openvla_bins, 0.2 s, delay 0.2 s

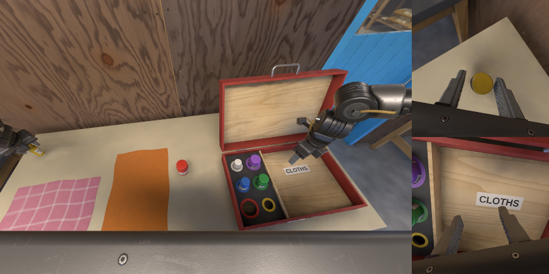R 370 83 616, 0 58 81, 87 -40 29, 57. L -829 50 721, -41 28 87, 59 -65 48, 45. Base. Head 0 54. Camera 674, 0 -59 -81

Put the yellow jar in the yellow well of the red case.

128 128 128 128 128 128 132 128 128 128 128 128 128 0 128 128 128 128 128
